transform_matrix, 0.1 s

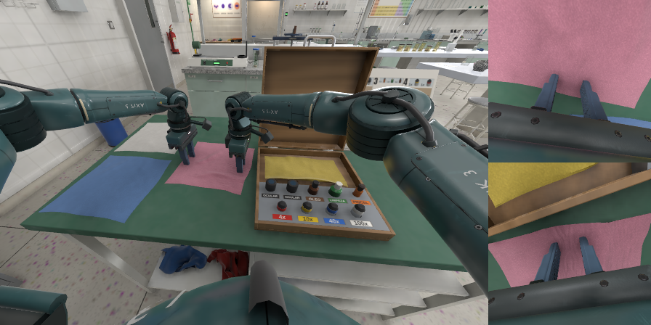R 534 60 813, 0 0 -100, -100 9 0, 31. L 558 254 813, 0 1 -100, -99 11 0, 36. Base. Head 6 40. Camera 112 8 1182, 76 8 -64, 10 -100 0
right matrix: -0.090 -0.996 0.002 0.534 -0.996 0.090 -0.004 0.060 0.003 -0.002 -1.000 0.813; gripper: 0.031
left matrix: -0.110 -0.994 0.003 0.558 -0.994 0.110 0.013 0.254 -0.013 -0.002 -1.000 0.813; gripper: 0.036
base: 0.000 0.000 0.000
head: 0.098 0.700

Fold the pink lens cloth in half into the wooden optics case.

right matrix: -0.090 -0.996 0.002 0.536 -0.996 0.090 -0.004 0.060 0.004 -0.003 -1.000 0.810; gripper: 0.024
left matrix: -0.110 -0.994 0.004 0.558 -0.994 0.110 0.012 0.254 -0.013 -0.002 -1.000 0.809; gripper: 0.030
